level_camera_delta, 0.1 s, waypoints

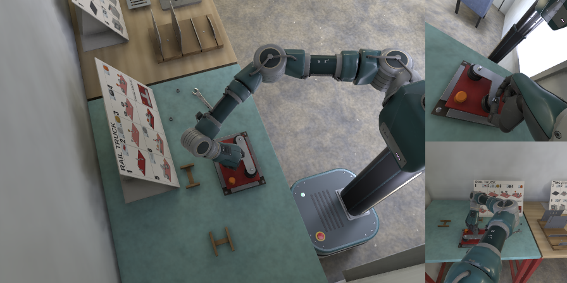R 51 1194 481, 0 100 -1, 100 0 8, 8, tips 18 31 106, 18 63 108, 6 44 74, -10 41 66, -21 39 60. Base. Camera 1245, 0 91 42, 100 0 0

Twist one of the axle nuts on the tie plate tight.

R499499500502468501501t500500501i500500500m500500499r500500498l500500499 B500499500
